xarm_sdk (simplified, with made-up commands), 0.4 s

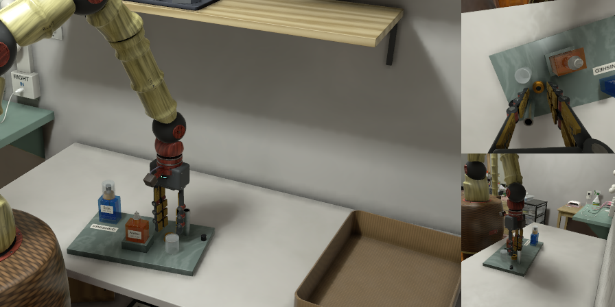R 515 -104 65, 0 0 -100, -14 99 0, 41. Camera -577 -1074 990, 73 52 -44, 59 -80 3
arm.set_servo_cartesian([514.9, -104.4, 65.5, 180.0, -0.1, -171.9])
arm.set_gripper_position(266)

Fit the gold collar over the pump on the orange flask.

arm.set_servo_cartesian([514.4, -103.5, 43.3, 180.0, -0.1, -172.1])
